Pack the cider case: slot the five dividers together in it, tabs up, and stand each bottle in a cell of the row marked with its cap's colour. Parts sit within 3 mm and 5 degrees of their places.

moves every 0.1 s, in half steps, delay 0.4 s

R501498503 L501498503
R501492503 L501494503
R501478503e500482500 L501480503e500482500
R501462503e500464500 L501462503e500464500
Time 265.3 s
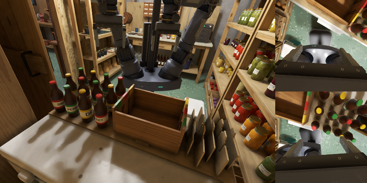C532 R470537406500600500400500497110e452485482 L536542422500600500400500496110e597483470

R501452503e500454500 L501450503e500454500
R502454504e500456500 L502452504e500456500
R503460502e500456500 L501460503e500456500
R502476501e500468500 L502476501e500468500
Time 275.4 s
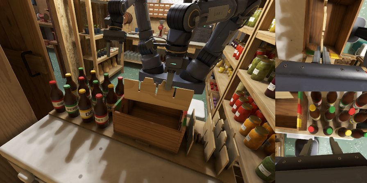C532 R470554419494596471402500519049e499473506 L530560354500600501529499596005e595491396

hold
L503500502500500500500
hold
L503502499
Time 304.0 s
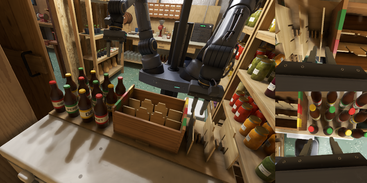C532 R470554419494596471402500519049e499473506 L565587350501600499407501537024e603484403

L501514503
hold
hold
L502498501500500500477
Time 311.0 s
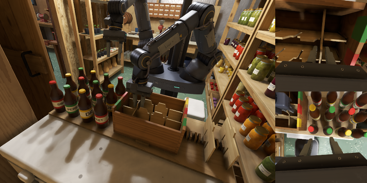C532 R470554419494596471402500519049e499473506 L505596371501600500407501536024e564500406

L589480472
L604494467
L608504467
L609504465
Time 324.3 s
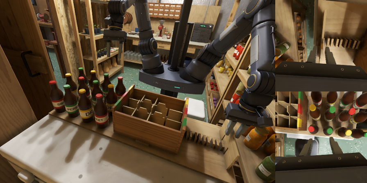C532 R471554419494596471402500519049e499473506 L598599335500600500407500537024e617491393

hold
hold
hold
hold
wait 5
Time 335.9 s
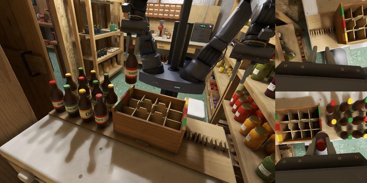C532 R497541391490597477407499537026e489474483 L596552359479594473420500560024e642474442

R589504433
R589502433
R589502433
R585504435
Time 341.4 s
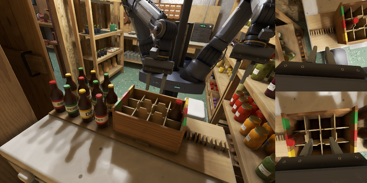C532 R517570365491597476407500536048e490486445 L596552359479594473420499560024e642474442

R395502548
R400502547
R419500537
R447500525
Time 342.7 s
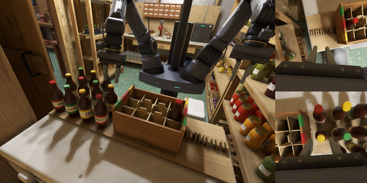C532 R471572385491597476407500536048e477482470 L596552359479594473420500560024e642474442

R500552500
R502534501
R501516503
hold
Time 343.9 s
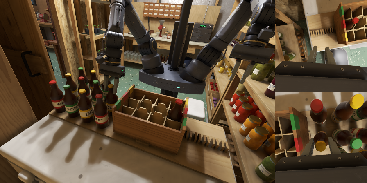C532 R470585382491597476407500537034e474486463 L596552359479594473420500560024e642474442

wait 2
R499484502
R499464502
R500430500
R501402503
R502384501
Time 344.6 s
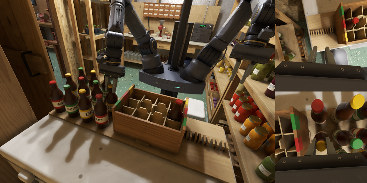C532 R470585382491597476407500537026e474486463 L596552359479594473420500560024e642474442

R502384501
R510386499
R523392497
R548402493e514492508
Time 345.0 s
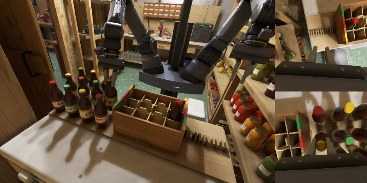C532 R470573383491597477407500537026e476483468 L596552359479594473420500560024e642474442

R570420489
R591452485
R601480484
R608498483
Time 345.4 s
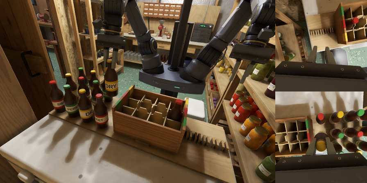C532 R472551382491597477407500537026e480479473 L596552359479594473420500560024e642474442

R609502486
R609502486
R610502484
R608502483
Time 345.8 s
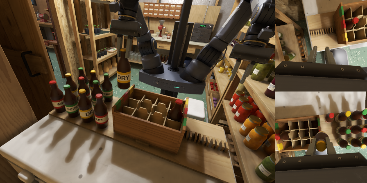C532 R489541379490597476407500537026e483478471 L596552359479594473420500560024e642474442

R610504484
R612504485
R609502486e539512439
R607502485
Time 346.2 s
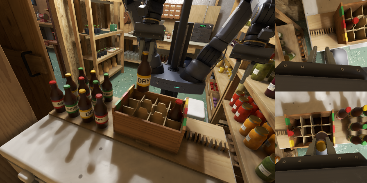C532 R511542376490597476407500537026e488479462 L596552359479594473420500560024e642474442

R596502485
R577502490
R549498495
R523496499
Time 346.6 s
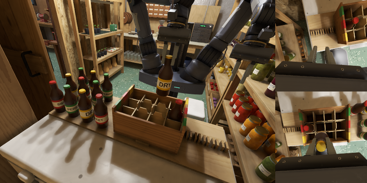C532 R534543372490597476407500537026e496480451 L596552359479594473420500560024e642474442

hold
hold
hold
R498506503
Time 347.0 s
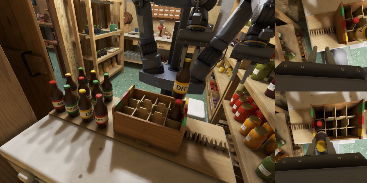C532 R550544370490597476407500537026e504482443 L597552359479594473420500560024e642474442

R498520503
R498534503
R498542503
R498546503
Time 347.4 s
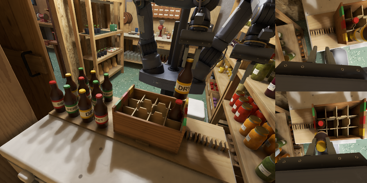C532 R551544369491597476407500537026e505482442 L597552359479594473420500560024e642474442

R498548503
R500550504
R500556504
R501570503e499520474
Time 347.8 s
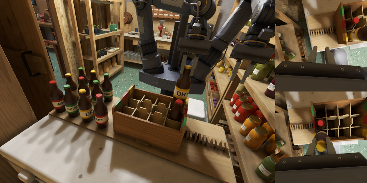C532 R551553369491597476407500537026e504483441 L597552359479594473420500560024e642474442

R499582502
R500580504
R499562506
R500540504 L500498504
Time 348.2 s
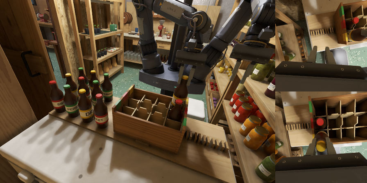C532 R551564369491597476407500537026e505485439 L597552359479594473420500560024e642474442

R498528503500500500523
R498514503
hold
hold
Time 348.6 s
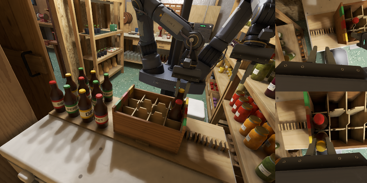C532 R551580369491597476407500537026e505489433 L597552359479594473420500560024e642474442

hold
hold
hold
hold
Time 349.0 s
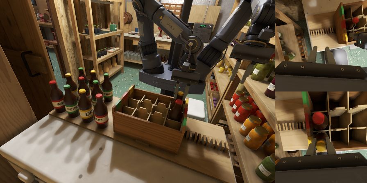C532 R551583369490597476407500537030e506490432 L597552359479594473420500560024e642474442

R499482502
R499464502
R490442501
R474434501
R441448499
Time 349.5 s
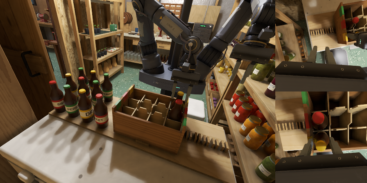C532 R551583369491597476407500537049e506490432 L597552359479594473420500560024e642474442

R410474497e447494529
R390494495
R386500495
R383502496
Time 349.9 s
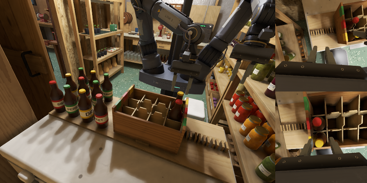C532 R548572369491597476407500537049e504487436 L597552359479594473420499560024e642474442

R383502496
R381502495
R384502494
R386500495e456512521
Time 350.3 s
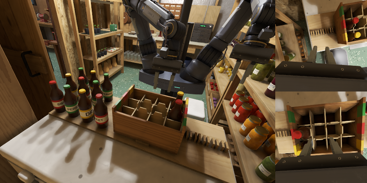C532 R526570367491597476407500537049e493486442 L596552359479594473420499560024e642474442

R384500494e458516518
R386502495e462518515
R386502495e465520510
R390502495
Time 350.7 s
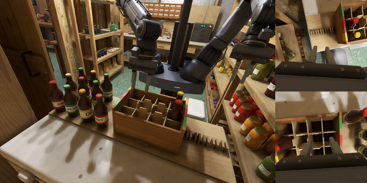C532 R502571366491597476407500537049e483487449 L596552359479594473420500560024e642474442

R397502495
R417500497
R448498498
R475498500
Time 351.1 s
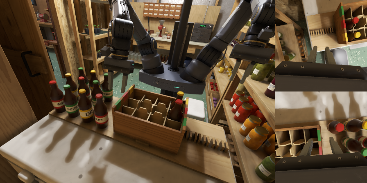C532 R478571364491597476407500537049e475490452 L596552359479594473420500560024e642474442

hold
hold
hold
hold
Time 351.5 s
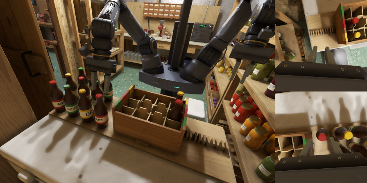C532 R463572363491597476407500536049e470494453 L596552359479594473420500560024e642474442

hold
R503498502
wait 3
R497510494
R494524485
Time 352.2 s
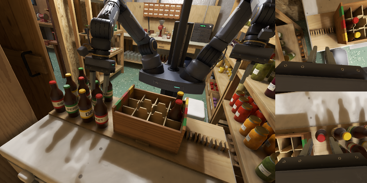C532 R463572363491597476407500537049e470494453 L596552359479594473420500560024e642474442

R496546486
R498556495
R499550502
R499534502
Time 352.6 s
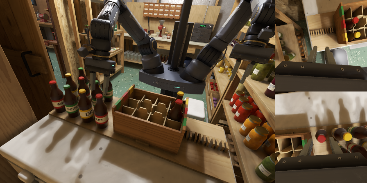C532 R463573362491597476407500537049e470494452 L596552359479594473420500560024e642474442

R501516503
hold
hold
R502498501500500500460
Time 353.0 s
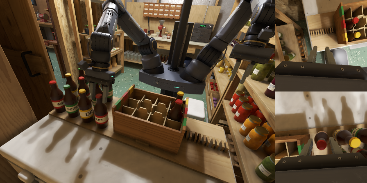C532 R462583360491597476407500537049e468498448 L596552359479594473420500560024e642474442

R502498501500500500460
R502498501500500500460
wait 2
R501498503500500500461
hold
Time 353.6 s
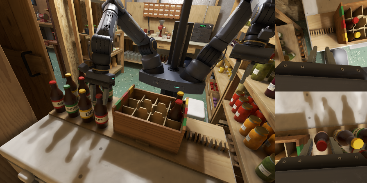C532 R462585360491597476407500537049e468499447 L596552359479594473420500560024e642474442

hold
hold
hold
R501484503
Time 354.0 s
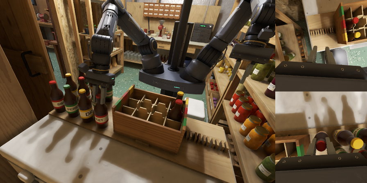C532 R462585360491597476407500537026e468499447 L596552359479594473420500560024e642474442

R501466503
R500430500e506484515
R502402501e508478518
R502386501e514476520
R503386502e517476514
R509386500
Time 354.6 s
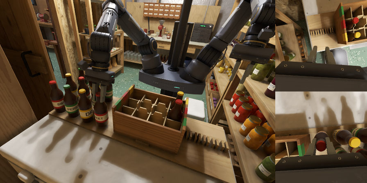C532 R462581360491597477407500537026e469498448 L596552359479594473420500560024e642474442

R519388499
R541400500
R564414501
R587440501
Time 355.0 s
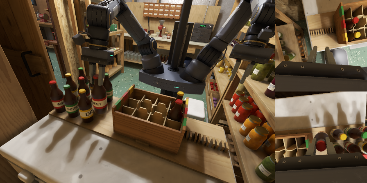C532 R462559360491597477407500537026e471494452 L596552359479594473420500560024e642474442

R601462500
R607492501
R606510500
R606520500e522498481
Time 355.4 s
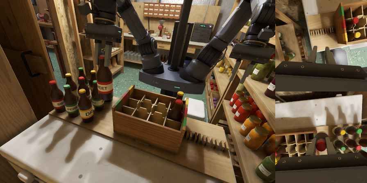C532 R472541360491597477407500537026e477489453 L596552359479594473420500560024e642474442

R607522501
R609522502
R606520500
R603520501
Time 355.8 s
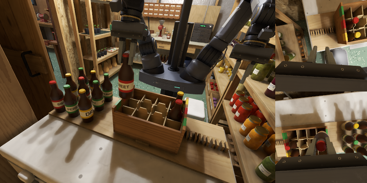C532 R493540360491597476407500537026e483485451 L596552359479594473420500560024e642474442

R595520503
R574514503
R549508503
R521500503
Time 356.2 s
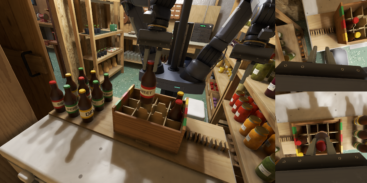C532 R515546359490597476407500537026e489485447 L597552359479594473420500560024e642474442

hold
hold
hold
hold
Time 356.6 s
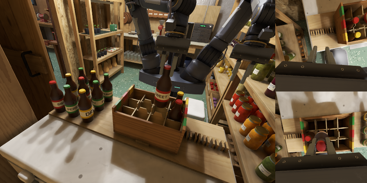C532 R529549360491597476407500537026e495485442 L597552359479594473420500560024e642474442

hold
R498496503
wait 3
R498506503
R498520503498500499500
R498534503
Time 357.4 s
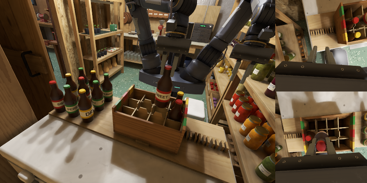C532 R529549360491597476407500537026e496485442 L597552359479594473420500560024e642474442

R499542502e491512488
R501548503
R501554503
R500570504
R500584504
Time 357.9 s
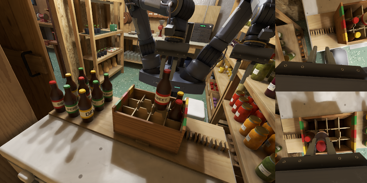C532 R528554360491597475407501537026e495486441 L597552359479594473420500560024e642474442

R500582504
R500566504
R500544504
R500528504500500500523
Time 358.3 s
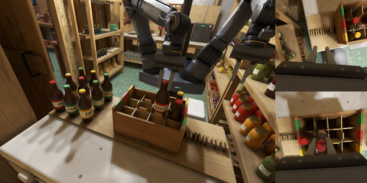C532 R529566359491596475407501537026e494489438 L597552359479594473420500560024e642474442

R501512503
hold
hold
hold
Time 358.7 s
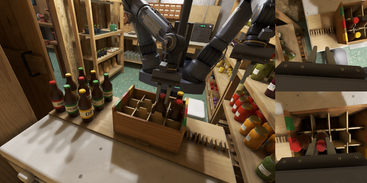C532 R528581359491597476407501537026e494492434 L597552359479594473420500560024e642474442

hold
hold
hold
R498482503
